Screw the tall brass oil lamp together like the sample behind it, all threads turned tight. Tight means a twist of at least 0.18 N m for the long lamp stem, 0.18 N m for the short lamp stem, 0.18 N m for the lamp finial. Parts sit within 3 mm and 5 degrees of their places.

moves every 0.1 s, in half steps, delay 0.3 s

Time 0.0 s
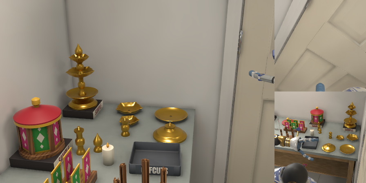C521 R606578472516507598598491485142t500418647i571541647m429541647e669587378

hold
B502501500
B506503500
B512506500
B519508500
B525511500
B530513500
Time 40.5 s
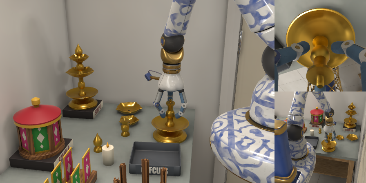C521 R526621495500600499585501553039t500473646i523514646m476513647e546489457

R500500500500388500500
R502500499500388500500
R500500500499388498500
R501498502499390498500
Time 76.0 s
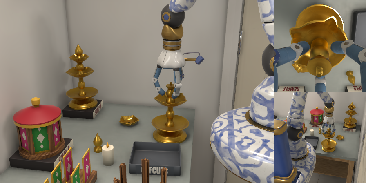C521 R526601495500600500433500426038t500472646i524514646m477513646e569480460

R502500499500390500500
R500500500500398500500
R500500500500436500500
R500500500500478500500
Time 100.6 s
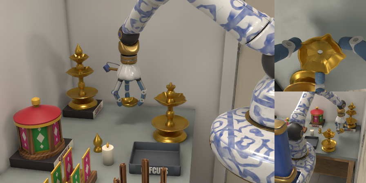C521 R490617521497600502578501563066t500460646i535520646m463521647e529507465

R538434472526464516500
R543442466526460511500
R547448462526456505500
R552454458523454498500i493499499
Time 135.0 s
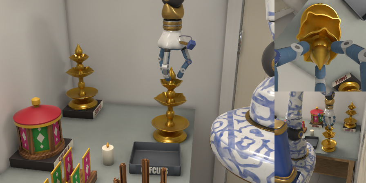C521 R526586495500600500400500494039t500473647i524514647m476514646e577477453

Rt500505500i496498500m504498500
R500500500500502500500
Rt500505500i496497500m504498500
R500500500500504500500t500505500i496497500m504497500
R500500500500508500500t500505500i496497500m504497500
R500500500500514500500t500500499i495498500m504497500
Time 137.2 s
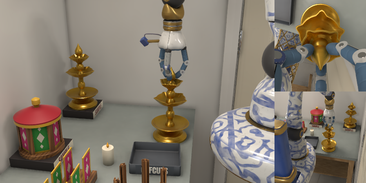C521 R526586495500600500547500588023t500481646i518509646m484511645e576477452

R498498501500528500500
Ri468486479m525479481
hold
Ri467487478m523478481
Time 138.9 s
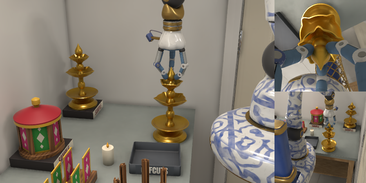C521 R526586495500600500594500534023t500481646i519507646m486512645e575477451

R500500500t500498500i502501500m499500500
R500496500t500495500i505503500m495502500
R500478500500502500500t500488500i509507500m488504500
R502458499501504502500t500484500i512510500m484506500
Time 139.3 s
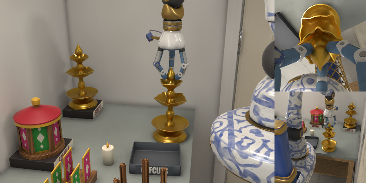C521 R525586496500600500594500535028t500478646i520508646m483514646e575477451

R505436496507502506500t500485500i513510500m485507500
R510424492512500515500i509507500m490505500
R516432487520500524500m495502500e608494453
R521446483528500532500e620504444
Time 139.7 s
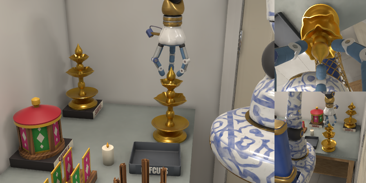C521 R526581495499600500594501534049t500466647i529514646m473517646e578476450

R519456484525500531500t500499500
R514462486520500524500
R508470493512500515500
R505476496507500508500
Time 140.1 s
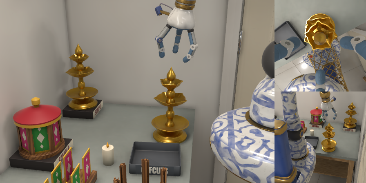C521 R528567493482597516593512534069t500458646i537521646m463521646e601475440

R502486499
hold
hold
hold
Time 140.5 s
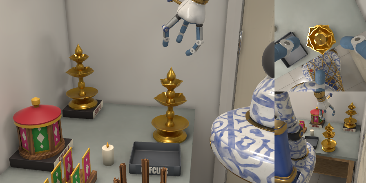C521 R530560492469592525591520536070t500457646i537521646m463521646e615478433

hold
hold
hold
hold
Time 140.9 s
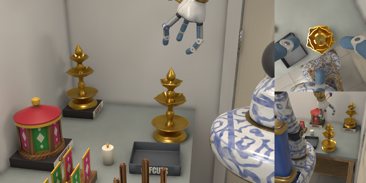C521 R530559492469591526591521536070t500457646i537521646m463521646e615478433

hold
hold
hold
hold
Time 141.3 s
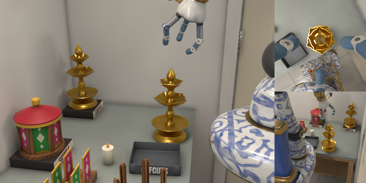C521 R530559492469591526591521536070t500457646i537521646m463521646e615478433

hold
hold
hold
hold
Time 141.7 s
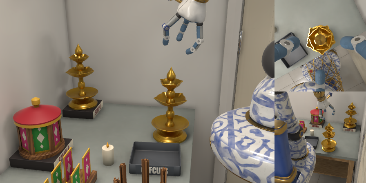C521 R530559492469591526591521536070t500457646i537521646m463521646e615478433

done
